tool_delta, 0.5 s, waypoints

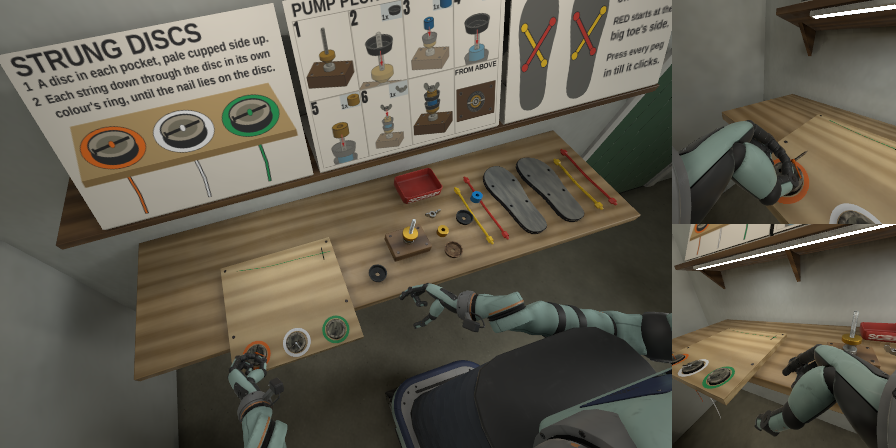R 141 739 230, -71 65 -28, -36 0 93, 39, tips 13 4 105, 12 75 105, 5 37 62. L -218 765 138, 17 64 75, 98 0 -22, 0, tips 15 -33 90, 16 -43 92, 6 -37 54. Base. Camera 802, -4 84 54, 100 4 0

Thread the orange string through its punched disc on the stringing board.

R500500500500500500501t500500500i501500500m500499500 L493499504500493500500t500497499i501504498m500500500 B500500500
